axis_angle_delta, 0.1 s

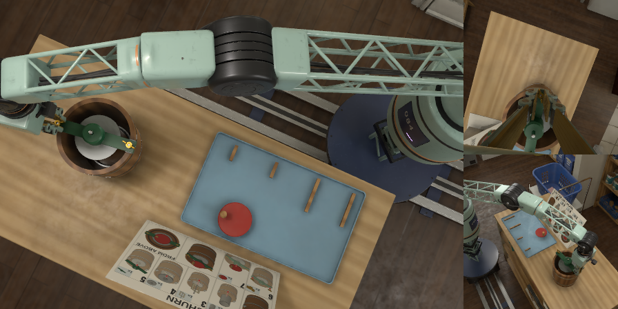R 1048 -340 236, 0 0 -100, -59 -81 0, 14. Base. Camera 738 70 1506, -6 -13 -99, -93 37 1

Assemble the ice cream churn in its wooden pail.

position: -0.1 0.0 0.1; rotation: 0.00 0.00 -1.00 12.7; gripper: 0.0
